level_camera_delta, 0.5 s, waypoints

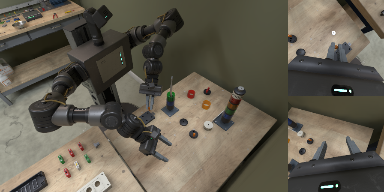R 43 675 297, 70 68 -22, -30 0 -95, 62. L -26 676 541, -14 84 -52, -97 0 26, 11. Base. Camera 862, -6 73 68, 100 8 0

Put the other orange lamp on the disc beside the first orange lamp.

R500500500501499499500 L607424483499500501489 B500500500
